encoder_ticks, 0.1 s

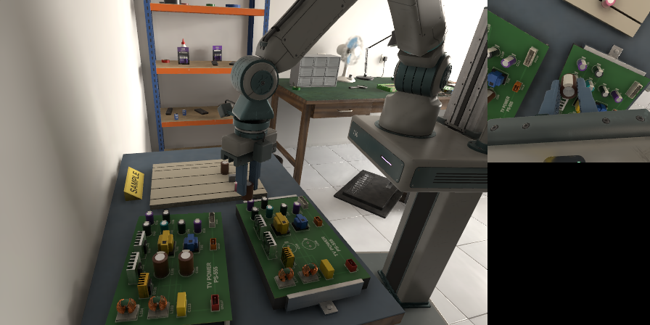R joints -41 45 -17 94 17 44 65, 546 267 109, 1 0 -100, -76 -65 0, 23. Torso joints 563. Camera 592 774 423, -6 -89 -45, -100 5 4
1587,2555,1857,3118,2239,2545,2793,23,563

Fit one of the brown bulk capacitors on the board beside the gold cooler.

1496,2553,1823,3132,2278,2545,2970,0,563
